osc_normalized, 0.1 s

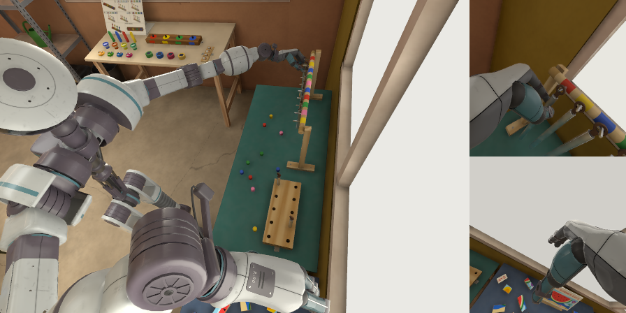R 709 -264 746, 0 0 -100, 100 0 0, 119, tips 21 -14 152, 30 130 154, 6 130 155. L 671 928 274, 77 -41 -49, -47 -88 1, 1, tips 21 -44 153, 24 -75 154, 9 -56 79. Base. Camera 717 -313 1253, -24 50 -83, 96 26 -13

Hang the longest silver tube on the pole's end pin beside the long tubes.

[0.000, 0.000, 0.000, 0.000, 0.000, 0.000, -1.00, 0.000, 0.000, 0.000, 0.000, 0.000, 0.000, 0.000, 0.000, 0.000, 0.018, 0.004, -0.004, 0.000, 0.000, 0.000, 1.00, 0.000, 0.000, 0.000, 0.000, 0.000, 0.000, 0.000, 0.000, 0.000, 0.000, 0.000, 0.000]
